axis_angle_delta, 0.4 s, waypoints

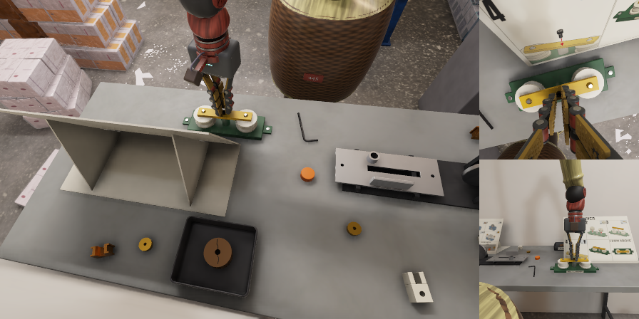R 469 -196 74, -1 0 -100, -11 -99 0, 8. Camera 865 0 567, -46 -20 -87, -29 96 -7

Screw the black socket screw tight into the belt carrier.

position: 0.0 0.1 -0.1; rotation: 0.20 -0.06 -0.98 2.7; gripper: 2.3
